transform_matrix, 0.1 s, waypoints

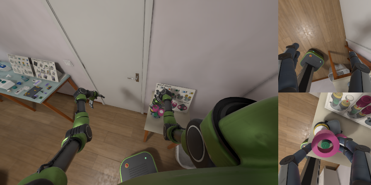R 518 -339 951, -1 -1 -100, -11 -99 1, 60, tips 0 -37 144, 12 40 147, -12 39 146. L 717 221 1031, 5 0 -100, 55 -84 3, 126, tips 0 75 145, 12 -74 147, -12 -74 147. Base. Camera 108 -23 1832, 59 -19 -79, -30 -95 0
right matrix: 0.994 -0.106 -0.006 0.518 -0.106 -0.994 -0.007 -0.339 -0.006 0.008 -1.000 0.951; gripper: 0.060; thumb: 0.000 -0.037 0.144; index: 0.012 0.040 0.147; middle: -0.012 0.039 0.146
left matrix: 0.836 0.547 0.046 0.717 0.547 -0.837 -0.001 0.221 0.038 0.026 -0.999 1.031; gripper: 0.126; thumb: 0.000 0.075 0.145; index: 0.012 -0.074 0.147; middle: -0.012 -0.074 0.147
base: 0.000 0.000 0.000

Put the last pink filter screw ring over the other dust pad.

right matrix: 0.998 -0.067 0.000 0.538 -0.067 -0.998 -0.003 -0.332 0.000 0.003 -1.000 0.940; gripper: 0.046; thumb: 0.000 -0.003 0.133; index: 0.012 0.010 0.140; middle: -0.012 0.010 0.139
left matrix: 0.836 0.546 0.047 0.717 0.547 -0.837 -0.002 0.221 0.038 0.027 -0.999 1.031
